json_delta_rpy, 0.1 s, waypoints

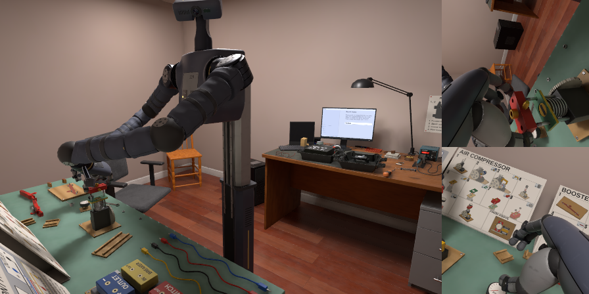R 499 -280 983, 29 51 -81, 83 29 47, 46, tips 15 16 124, 24 77 126, 7 77 126, -10 40 66, -21 39 60. L 490 -52 1021, 15 -60 -79, 97 24 0, 38, tips 15 -11 124, 15 -82 126, 6 -45 63, -10 -42 56, -22 -42 51. Base. Camera 637 977 1383, -54 -81 -23, -83 56 -2

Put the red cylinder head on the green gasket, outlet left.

{"right": {"position": {"x": -0.1, "y": -0.4, "z": -0.1}, "thumb": {"thumb_x": -0.1, "thumb_y": 0.1, "thumb_z": 0.0}, "index": {"index_x": 0.0, "index_y": -0.2, "index_z": 0.0}, "middle": {"middle_x": 0.0, "middle_y": 0.8, "middle_z": -0.1}, "ring": {"ring_x": 0.0, "ring_y": -0.1, "ring_z": 0.0}, "little": {"little_x": 0.2, "little_y": 0.0, "little_z": 0.0}}, "left": {"position": {"x": 0.3, "y": 0.0, "z": -9.7}, "rotation": {"roll": -0.2, "pitch": 0.0, "yaw": 0.1}, "grip": 0.23, "thumb": {"thumb_x": 0.9, "thumb_y": -18.7, "thumb_z": -2.0}, "index": {"index_x": 1.8, "index_y": 17.9, "index_z": -2.0}, "middle": {"middle_x": 0.0, "middle_y": 0.0, "middle_z": -0.1}, "ring": {"ring_x": -0.5, "ring_y": 0.5, "ring_z": 0.5}, "little": {"little_x": 0.6, "little_y": 0.9, "little_z": 0.7}}, "base": {"forward": 0.0, "left": 0.0, "turn_left": -0.1}}
